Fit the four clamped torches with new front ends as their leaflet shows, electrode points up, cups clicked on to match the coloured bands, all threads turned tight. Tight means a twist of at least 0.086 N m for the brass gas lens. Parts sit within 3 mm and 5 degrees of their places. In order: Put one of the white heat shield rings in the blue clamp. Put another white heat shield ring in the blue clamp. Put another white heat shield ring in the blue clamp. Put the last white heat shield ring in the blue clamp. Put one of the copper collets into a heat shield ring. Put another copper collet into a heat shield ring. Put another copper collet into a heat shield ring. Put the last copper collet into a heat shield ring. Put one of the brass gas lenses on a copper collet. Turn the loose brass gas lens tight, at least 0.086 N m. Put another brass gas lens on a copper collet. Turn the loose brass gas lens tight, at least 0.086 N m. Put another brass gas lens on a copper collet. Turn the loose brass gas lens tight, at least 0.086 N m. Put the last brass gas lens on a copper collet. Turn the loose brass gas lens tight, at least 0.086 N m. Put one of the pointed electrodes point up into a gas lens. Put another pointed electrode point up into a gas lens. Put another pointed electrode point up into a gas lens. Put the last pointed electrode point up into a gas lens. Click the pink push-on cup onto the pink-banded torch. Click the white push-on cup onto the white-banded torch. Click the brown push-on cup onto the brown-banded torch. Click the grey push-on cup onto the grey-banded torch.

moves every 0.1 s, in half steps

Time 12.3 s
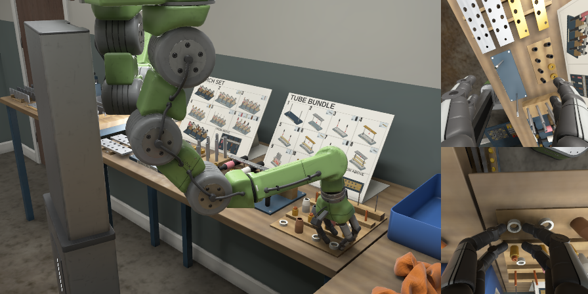C521 R582667508521596521429500570025t518480646i518521646m482520646r482480646e496612470 L439619666500600500592500540126t518574647i518426647m482426647r482574647e438580592

Rt500504500
Rt500502499i500496499m500497499r500503499
Rt500502499m500497499r500503499
Rt500504499i500494499m500496499r500504499
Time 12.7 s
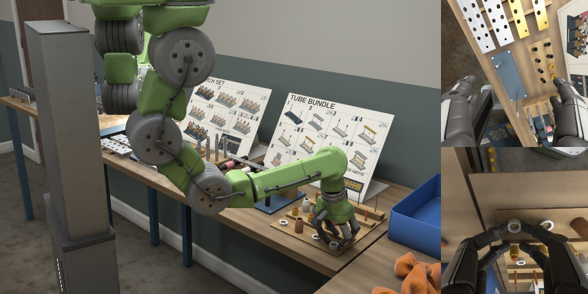C521 R582668508521596521429500570021t518482646i518519646m482515646r482485645e496612470 L439620666500600500592500540126t518574647i518426647m482426647r482574647e438580592

hold
Ri500495499
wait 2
R499482497
R499462497
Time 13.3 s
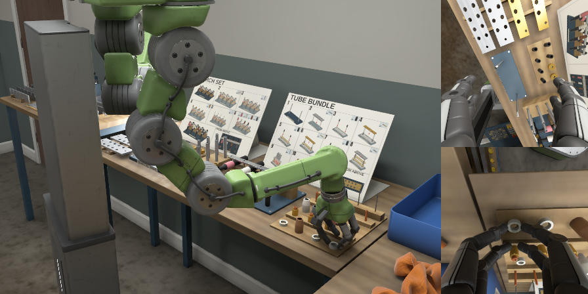C521 R581667508520596521429500570020t518482647i518518647m482513645r482487645e496611470 L439620666500600500592500540126t518574647i518426647m482426647r482574647e438580592

R501446498
R498444499
R498442499
R496440502
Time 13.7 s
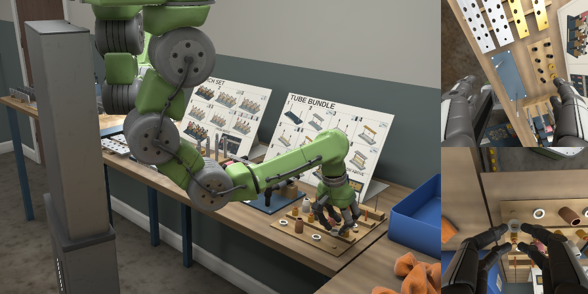C521 R581655508521595521429500570020t518482647i518518647m482513645r482487645e496609471 L439619666500600500592500540126t518574647i518426647m482426647r482574647e438580592

R487436513
R474436529
R452450553
R435470575
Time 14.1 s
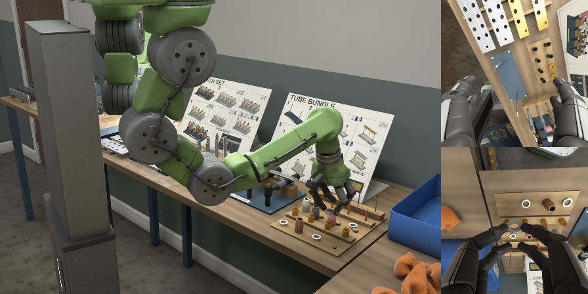C521 R576643515521595521429500570020t518482647i518518647m482513645r482487645e496606472 L439619666500600500592500540126t518574647i518426647m482426647r482574647e438580592

R424484590
R419492594
R417498597
R417498597
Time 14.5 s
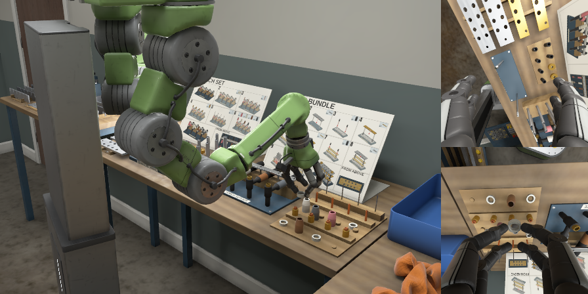C521 R560641534521596520429501571020t518482647i518518647m482513645r482487645e492607473 L439620666500600500592500540126t518574647i518426647m482426647r482574647e438580592

R418498595
R418496595
R415498596
R417496597e505492547
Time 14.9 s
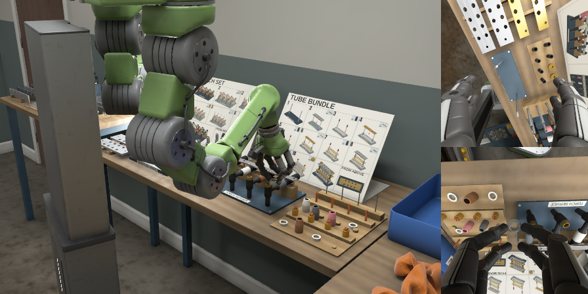C521 R545641552521596520429501571020t518482647i518518647m482513645r482487645e492607479 L439619666500600500592500540126t518574647i518426647m482426647r482574647e438580592

R417496597e503488553
R417496597e501488561
R417496597e497488568
R419496598e492484572
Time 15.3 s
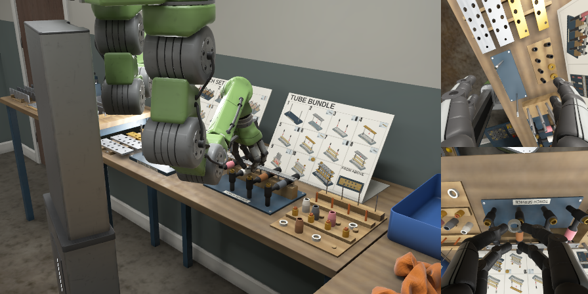C521 R526640575521596520429501571020t518482647i518518647m482513645r482487645e492605492 L439620666500600500592500540126t518574647i518426647m482426647r482574647e438580592

R419496598
R418496595
R419494594
R425496588
